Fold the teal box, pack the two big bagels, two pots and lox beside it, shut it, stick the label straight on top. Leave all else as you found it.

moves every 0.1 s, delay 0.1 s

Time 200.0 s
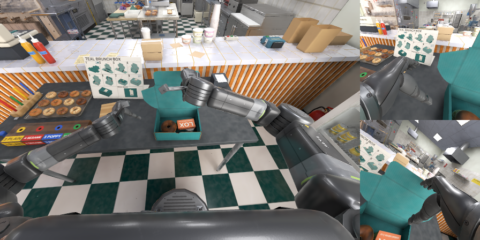C551 R504579370493584554498446584096t515488623i521606624m504606625r488607622l473601604e584573312 L440614365539568562572519434096t515512623i521394624m504394626r488393622l472396602e381590266 E499551

R497495536513504496500 L526485512514476472500e539540515
R499500548507502498500 L523486510513478474500
R501501537 L515490507509486483500
R501500515
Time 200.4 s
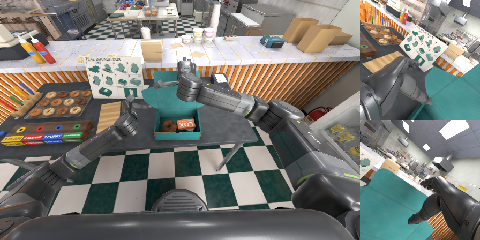C551 R502578385499577564498436577096t515488623i521606624m504606625r488607622l473601604e579573313 L449608370537543582591500459096t515512623i521394624m504394626r488393622l472396602e395604271 E499551

L500498499501499499500
hold
L500499498
hold
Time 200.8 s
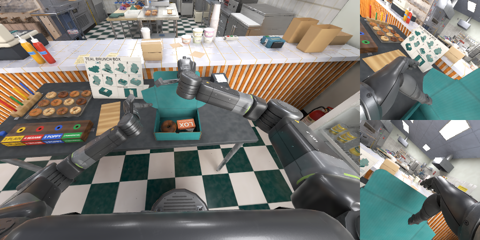C551 R502578386499577564498436577096t515488623i521606624m504606625r488607622l473601604e579573314 L449608370537542583592500460096t515512623i521394624m504394626r488393622l472396602e396604271 E499551

hold
R502500500 L503499500
hold
L502498499
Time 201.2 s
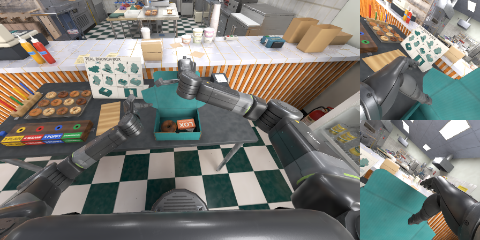C551 R503578386499577564498436577096t515488623i521606624m504606625r488607622l473601604e579573313 L449608370537542583592500460096t515512623i521394624m504394626r488393622l472396602e396604271 E499551

hold
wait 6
R500512513500499500500e498502500
R499524526501499500500e494506500
R500529526504499500500e494512498
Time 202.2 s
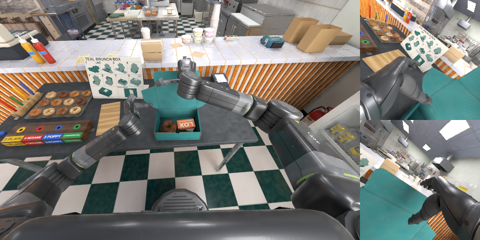C551 R503581390499577564498436577096t515488623i521606624m504606625r488607622l472602604e578574313 L449608370537542583591500460096t515512623i521394624m504394626r488393622l472396602e396604271 E499551

R500524516510500501500e496517495
R501515504520500501500e500522491
R501505496528500501500e501525489
R501499491532500501500e500525489
